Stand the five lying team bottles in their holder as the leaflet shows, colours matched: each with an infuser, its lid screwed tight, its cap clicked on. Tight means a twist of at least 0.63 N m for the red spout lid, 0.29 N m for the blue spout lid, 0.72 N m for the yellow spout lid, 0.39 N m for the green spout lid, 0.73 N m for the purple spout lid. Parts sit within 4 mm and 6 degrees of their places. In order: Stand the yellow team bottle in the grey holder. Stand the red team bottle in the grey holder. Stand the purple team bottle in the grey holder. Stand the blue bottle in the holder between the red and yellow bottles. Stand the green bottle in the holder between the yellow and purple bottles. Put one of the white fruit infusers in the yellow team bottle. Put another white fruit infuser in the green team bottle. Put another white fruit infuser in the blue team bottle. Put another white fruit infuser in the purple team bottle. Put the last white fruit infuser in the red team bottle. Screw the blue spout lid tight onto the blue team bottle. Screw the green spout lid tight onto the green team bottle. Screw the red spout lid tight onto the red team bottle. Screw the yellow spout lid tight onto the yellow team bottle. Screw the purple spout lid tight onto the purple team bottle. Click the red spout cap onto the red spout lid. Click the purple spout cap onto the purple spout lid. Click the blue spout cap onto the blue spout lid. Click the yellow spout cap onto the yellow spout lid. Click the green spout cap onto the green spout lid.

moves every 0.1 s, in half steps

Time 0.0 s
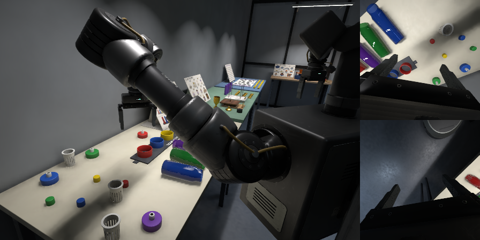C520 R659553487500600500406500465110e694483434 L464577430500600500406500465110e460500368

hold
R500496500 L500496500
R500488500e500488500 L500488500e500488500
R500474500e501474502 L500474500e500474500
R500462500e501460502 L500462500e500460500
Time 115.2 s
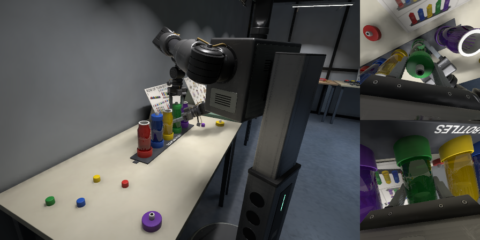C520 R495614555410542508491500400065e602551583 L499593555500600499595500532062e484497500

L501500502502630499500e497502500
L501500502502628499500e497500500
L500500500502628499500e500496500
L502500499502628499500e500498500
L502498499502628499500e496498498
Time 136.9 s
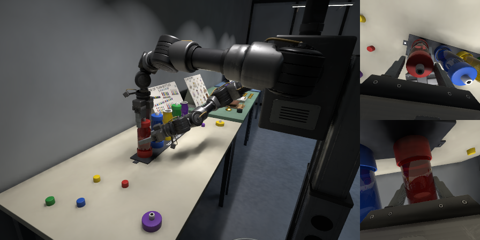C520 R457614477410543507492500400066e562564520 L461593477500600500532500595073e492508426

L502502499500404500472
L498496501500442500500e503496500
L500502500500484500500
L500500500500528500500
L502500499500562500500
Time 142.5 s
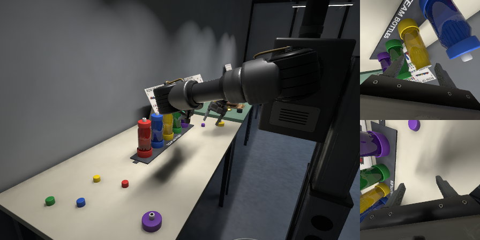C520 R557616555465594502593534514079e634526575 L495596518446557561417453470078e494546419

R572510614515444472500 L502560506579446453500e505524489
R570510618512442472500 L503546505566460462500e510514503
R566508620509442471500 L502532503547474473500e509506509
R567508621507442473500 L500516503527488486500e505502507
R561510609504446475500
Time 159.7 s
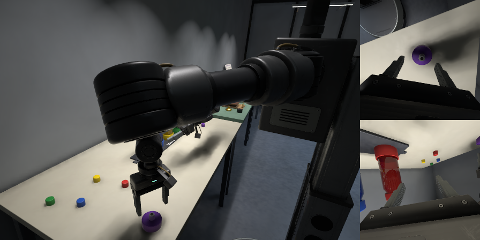C520 R487599458417543464540502409079e570553542 L484621371503600501416503447078e486522318

hold
hold
hold
L500514500
L500530500
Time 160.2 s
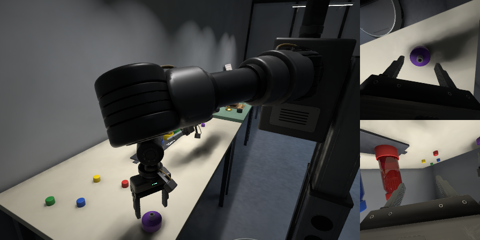C520 R487599458417543464540502408079e570553542 L484623371501600501415502447078e487523318

L501546502
L500552503500498500500
L501548502
L500536500498500501466
L502518499
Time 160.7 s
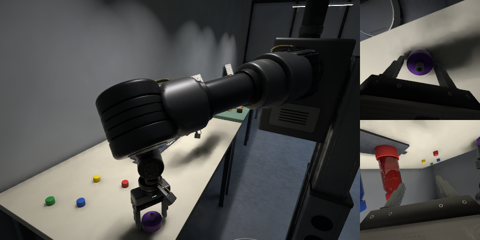C520 R487599458417543464540502408079e570553542 L484634371502600501416502446076e486529321

L501506502501500502500
hold
L500494500
L496468505
L488438514
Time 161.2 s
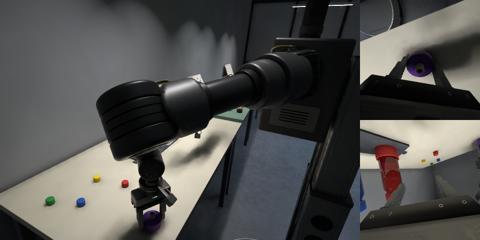C520 R487599458417543464540502408079e570553542 L484633371501600501416501446062e486528320

L466420539500502500500
L447418560499504498500
L433422578499506498500e460454571
L429424580497506500500
L429424580498506501500
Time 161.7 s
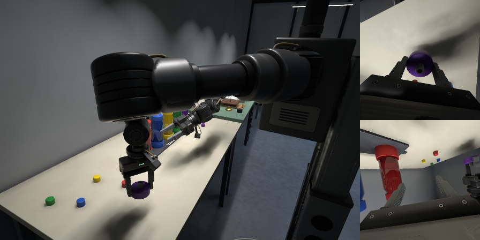C520 R487599458417543464540502408079e570553542 L471613386501600501414502449062e479518332

L431422579500506500500e472450577
L433422578500506500500e476432586
L433424578e481424587
L429422580500504503500e488432593
L431422579500506503500e492446592
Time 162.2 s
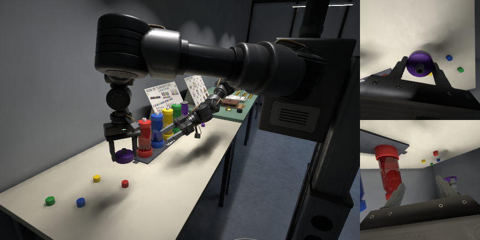C520 R487599458417543464540502408079e570553542 L454594406501600501412502453062e474502353

L440432570500506500500e499444592
L447442560500504500500e504450581
L461458542
L477472526
L488488511
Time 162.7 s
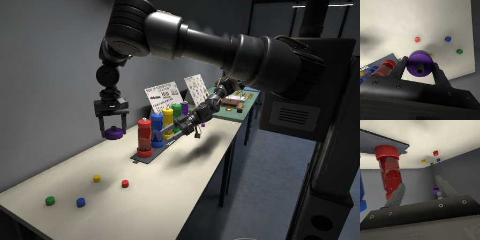C520 R487599459417543464540502408079e570553542 L443581419501600500410501456062e475493370

hold
L500500500500502500500
hold
hold
B501500498
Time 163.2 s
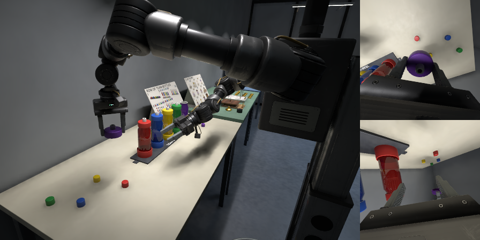C520 R487599458417543464540502408079e570553542 L442580420501600500410501456062e475493371

B502500490
B505500480
B508500469
L500500507 B510500460
R501502504 B513499450
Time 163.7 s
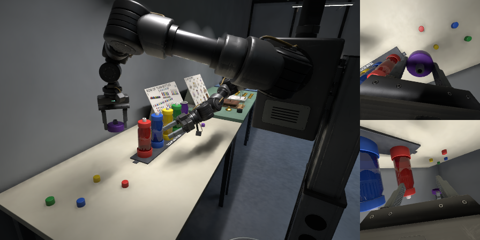C520 R489599471414543472532502405079e579553547 L440580437501600501406501465062e468493386

R502500503 B515499443
R502500503 B516499437
L501500502 B518499432
B519499426
B520499422
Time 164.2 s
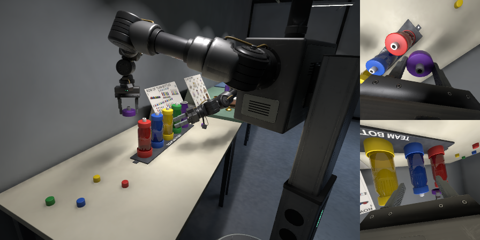C520 R499599506410543494508502400079e606553557 L444580485501600500401501489062e458493429

R502500503 L502500503 B520498421
B520498422
B520498424
B520499427
L499498498 B518499431
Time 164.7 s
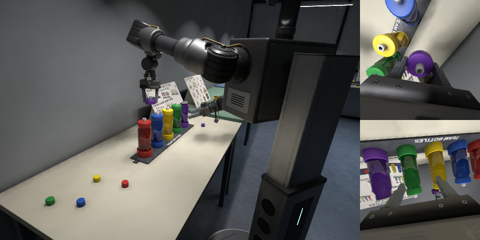C520 R523599543412543521478502402079e639553561 L463580539501600499402501518062e461493481

B516499435
B515499441
R500498497 B513499450
L500498497 B511499460
B508499469
